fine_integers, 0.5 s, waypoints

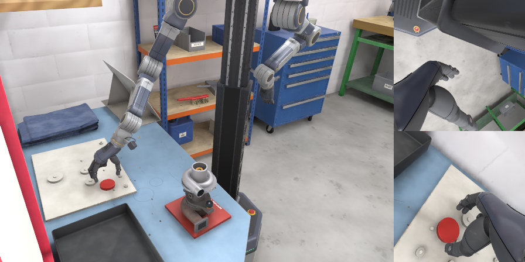R 520 -362 67, 2 -2 -100, 72 -69 2, 72, tips 15 3 124, 24 90 125, 6 90 126, -10 41 66, -21 39 60. L -147 185 268, -91 39 -14, -2 29 96, 96, tips 15 12 123, 21 -106 124, 4 -106 125, -13 -107 122, -28 -104 102. Base. Camera 1377 268 869, -83 -25 -50, -31 95 3
51975,-36241,6651,28728,12190,159,7192,1496,328,12418,2415,9000,12542,646,9039,12570,-982,4050,6594,-2106,3870,5998,-14729,18452,26839,8265,-16926,-12409,9600,1507,1200,12309,2108,-10567,12423,401,-10621,12530,-1253,-10689,12155,-2813,-10438,10221,0,0,0

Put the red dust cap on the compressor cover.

51974,-36321,5430,28811,12022,126,6564,1496,978,12418,2315,8700,12542,646,8789,12470,-981,4020,6557,-2106,3920,5848,-14727,18448,26839,8273,-16930,-12411,9600,1507,1200,12309,2108,-10567,12423,401,-10621,12530,-1253,-10689,12155,-2813,-10438,10221,67,59,2
